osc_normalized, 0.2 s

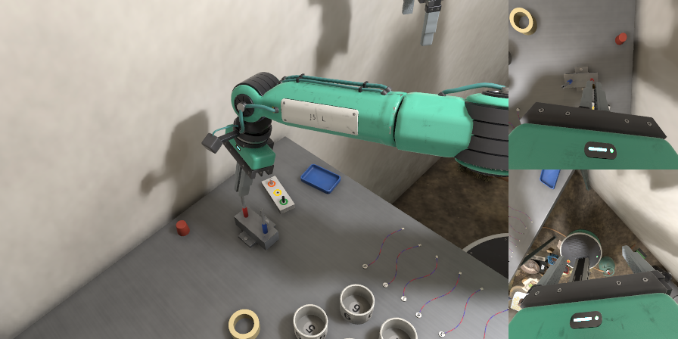R 435 -249 299, 0 0 -100, 0 -100 0, 110. L 824 -30 122, 26 13 -96, 43 -90 0, 5. Camera 765 568 818, 3 -68 -73, -99 7 -11

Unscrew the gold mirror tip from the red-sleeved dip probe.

[-0.002, -0.001, 0.000, 0.000, 0.000, 0.000, -1.00, 0.000, 0.000, 0.000, 0.000, 0.002, 0.083, 0.63]
